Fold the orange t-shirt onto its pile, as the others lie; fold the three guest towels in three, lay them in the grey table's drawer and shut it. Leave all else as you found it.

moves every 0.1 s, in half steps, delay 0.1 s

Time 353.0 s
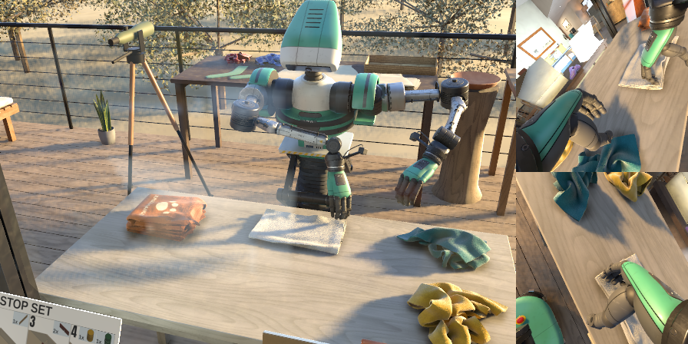C526 R565719624494595531519532407076t515501624i521593625m504592625r488593621l472594608e485646667 L612694591486599492582516555034t515478624i521428625m504428625r488428622l472426610e674639686

B443487503
B440486502
B442486503
B447488502
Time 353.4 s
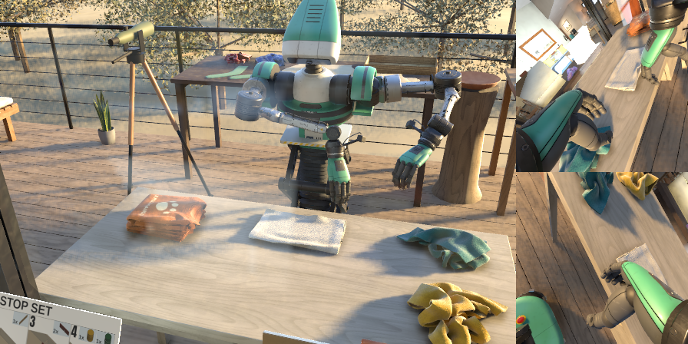C526 R568718651494595530520531407076t515501624i521593625m504592625r488593621l472594608e488646692 L615693618486599491582516555034t515478624i521428625m504428625r488428622l472426610e677639713

B455490502
B466493501
B479495501
hold
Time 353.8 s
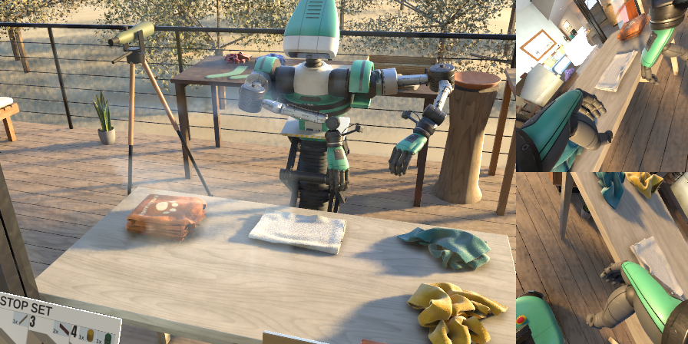C526 R571717669493595530521530407076t515501624i521593625m504592625r488593621l472594608e490646707 L618692638486599490581517556034t515478624i521428625m504428625r488428622l472426610e678639729

R499504492502498499500
hold
hold
hold
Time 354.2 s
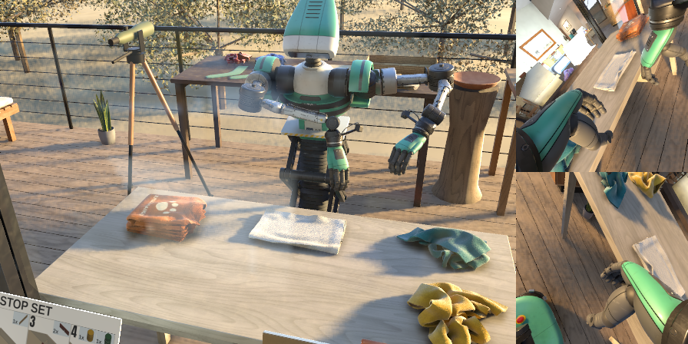C526 R571718669493595531522531408076t515501624i521593625m504592625r488593621l472594608e490646707 L618693637486599491581516556034t515478624i521428625m504428625r488428622l472426610e678639729

hold
hold
hold
hold
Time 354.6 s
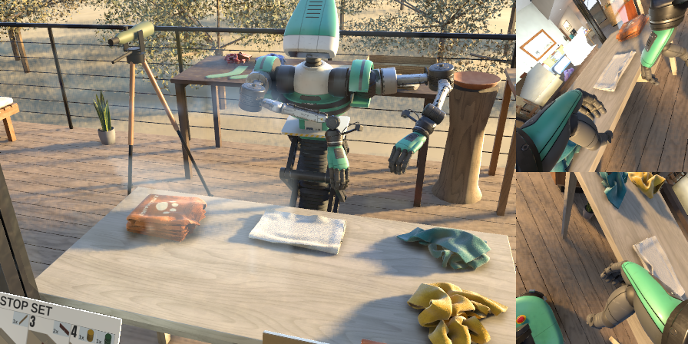C526 R571718670493595530522531407076t515501624i521593625m504592625r488593621l472594608e490646707 L618693638486599491581516556034t515478624i521428625m504428625r488428622l472426610e678639729

hold
R489498504498502501500
R477498507494502500500
R463500510489504499500
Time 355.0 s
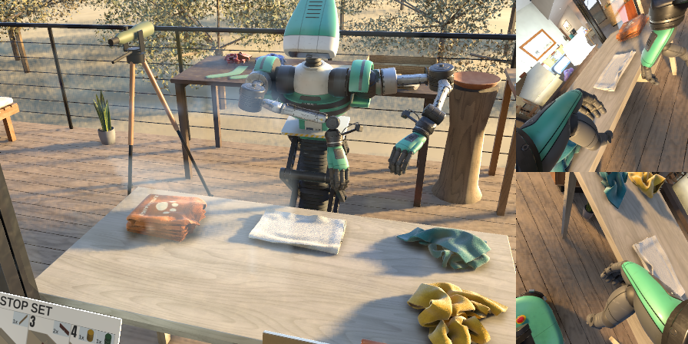C526 R570718669493595530521531407076t515501624i521593625m504592625r488593621l472594608e489646707 L618693637486599491581516556034t515478624i521428625m504428625r488428622l472426610e678639729

R453502511485506500500
R439502513484506501500
R428504517482506502500e436482523
R414508519477510501500e428484531
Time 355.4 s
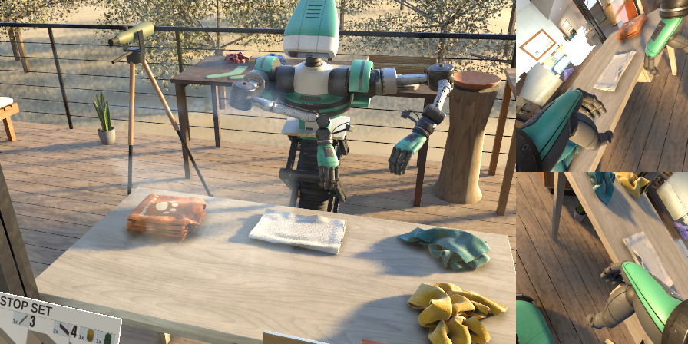C526 R558718672494598518517519403076t515501624i521593625m504592625r488593621l472594608e475643711 L618693637486599491581516556034t515478624i521428625m504428625r488428622l472426610e678639729

R406510520473512502500e422492540
R404512520472512503500e424498543
R404518520473510502500e427506547
R405520518473510502500e430510550
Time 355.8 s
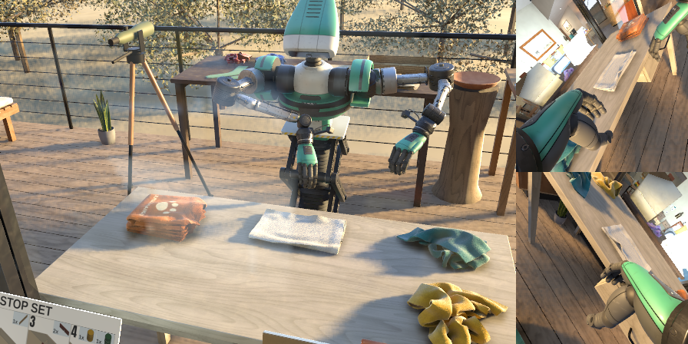C526 R538721675494600499508499400076t515501624i521593625m504592625r488593621l472594608e459643721 L618693638486599491581516556034t515478624i521428625m504428625r488428622l472426610e678639729

R407520517472510503500e434516555
R409522519471512501500e437524560
R409522519471512501500e444526562
R411526518472512503500e445542570
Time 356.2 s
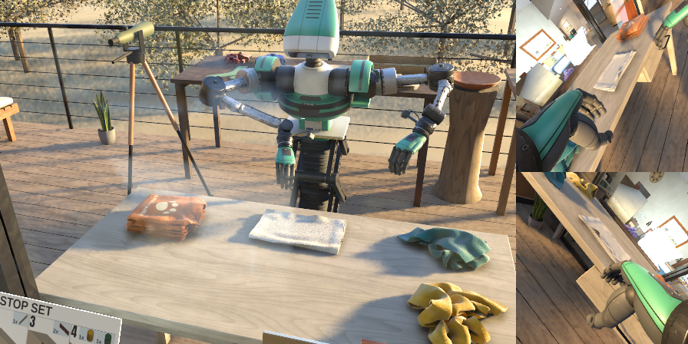C526 R518725678493597479500479402076t515501624i521593625m504592625r488593621l472594608e445647734 L618693637486599491581516556034t515478624i521428625m504428625r488428622l472426610e678639729

R414530513472512503500e444566587
R413536511471512501500e451578602
R413540511469512502500e462574605
R414548513469512502500e477558587
